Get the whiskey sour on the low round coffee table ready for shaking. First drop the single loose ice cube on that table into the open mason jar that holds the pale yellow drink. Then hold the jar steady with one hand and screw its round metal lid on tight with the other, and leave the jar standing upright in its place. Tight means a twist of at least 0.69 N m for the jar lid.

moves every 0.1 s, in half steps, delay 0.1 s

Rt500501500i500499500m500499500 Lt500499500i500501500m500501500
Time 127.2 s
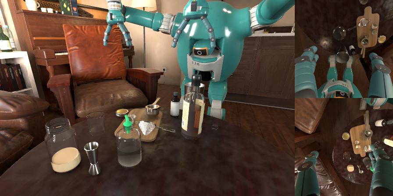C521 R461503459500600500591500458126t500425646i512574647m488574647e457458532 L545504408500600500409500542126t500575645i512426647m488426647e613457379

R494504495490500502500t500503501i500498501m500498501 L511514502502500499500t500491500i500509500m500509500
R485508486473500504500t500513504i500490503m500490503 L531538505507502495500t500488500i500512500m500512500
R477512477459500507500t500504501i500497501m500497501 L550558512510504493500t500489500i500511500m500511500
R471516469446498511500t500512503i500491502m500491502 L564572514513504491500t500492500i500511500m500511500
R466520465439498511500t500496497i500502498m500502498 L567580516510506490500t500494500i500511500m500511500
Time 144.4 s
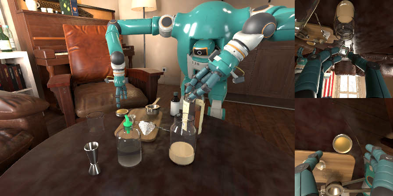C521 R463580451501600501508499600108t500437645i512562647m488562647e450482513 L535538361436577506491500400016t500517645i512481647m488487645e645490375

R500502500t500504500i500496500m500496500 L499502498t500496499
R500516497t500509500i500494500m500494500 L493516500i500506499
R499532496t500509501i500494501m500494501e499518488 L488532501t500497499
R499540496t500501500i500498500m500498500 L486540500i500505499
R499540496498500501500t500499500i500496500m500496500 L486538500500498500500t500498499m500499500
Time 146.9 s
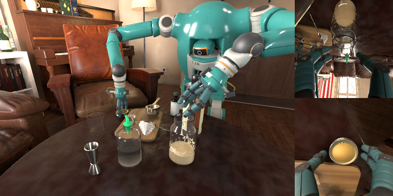C521 R463596450500600500508500600087t500448646i512551647m488551647e450493509 L530549361436577505492500400071t500544646i512454648m488458648e640496375

Lt500520500i500480499m500477499
hold
Lt500503500i500497500
Lt500503500
Lt500503499
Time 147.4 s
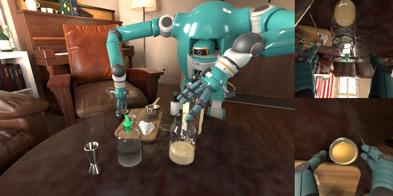C521 R463596450500600500508500600087t500448646i512551647m488551647e450493509 L530549361436577505492500400126t500573646i512427646m488426647e640496375

Lt500501500
hold
hold
hold
hold
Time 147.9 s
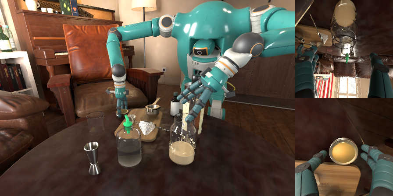C521 R463596450500600500508500600087t500448646i512551647m488551647e450493509 L530549361436577505492500400126t500576646i512426647m488426647e640496375

Rt500508500i500496500m500496500 L528494498t500498500i500501500m500501500
L554492494500500503500t500491503i500506502m500507502
Rt500505500i500496500 L558518489504500519500t500497500i500503500m500503500
Ri500496500m500496500 L546550485507498539500t500493502i500505502m500506502
Ri500496500m500496500 L542572490506500547500t500484503i500513503m500513503
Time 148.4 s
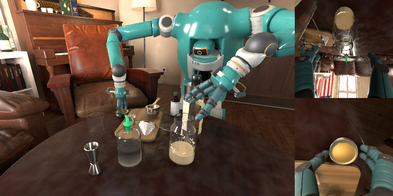C521 R463596450500600500508500600076t500454646i512548647m488548647e450493509 L538549360432573506492501400123t500570647i512430648m488431648e650497377

Ri500496500m500496500 L540574501503504549500t500501500i500500499m500501500
Rt500502500i500496500m500496500 L532568507499502544500t500508497i500494498m500495498
Rt500503500i500495500m500496500 L522558507501498536500t500510496i500493497
Ri500495500m500496500 L511536505502498523500
Rt500504500i500495500m500495500 L504514502501500512500t500501499
